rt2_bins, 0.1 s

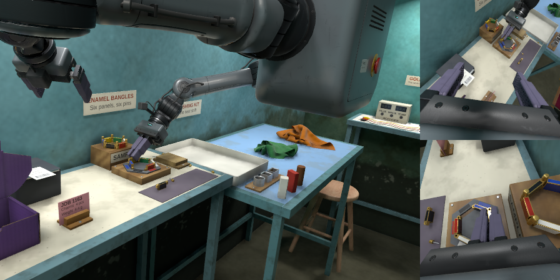R 539 -1 52, 0 77 -64, 100 0 0, 7. L 449 304 289, 37 -63 -68, -86 -50 0, 94. Base. Camera -237 770 436, 52 -81 -28, -82 -56 9

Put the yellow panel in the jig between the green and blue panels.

0 128 128 127 128 128 128 255 128 128 128 128 128 128 0 128 128 128
